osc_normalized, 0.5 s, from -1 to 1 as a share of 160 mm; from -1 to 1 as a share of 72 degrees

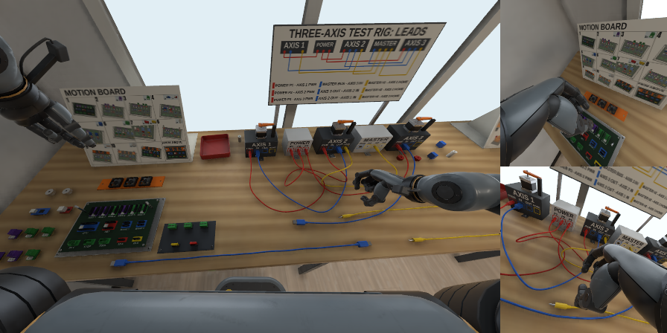R 391 -344 89, -4 26 -96, 99 -10 -7, 12, tips 17 27 108, 26 66 109, 6 44 75, -13 40 67. L 424 402 282, -2 -25 -97, -41 -88 24, 20, tips 16 -28 124, 25 -65 124, 6 -65 124, -13 -41 66. Base. Camera 128 2 558, 62 0 -78, 1 -100 0

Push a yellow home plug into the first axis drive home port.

[0.003, -0.003, 0.001, -0.001, -0.004, 0.000, 0.75, 0.000, 0.000, 0.000, 0.000, 0.000, 0.000, 0.000, 0.000, 0.000, 0.000, 0.000, 0.000, -0.003, 0.000, 0.000, 0.000, 0.000, 0.000, 0.59, 0.000, 0.000, 0.000, 0.000, 0.000, 0.000, 0.000, 0.000, 0.000, 0.000, 0.000, 0.000, -0.069, 0.002, -0.034]
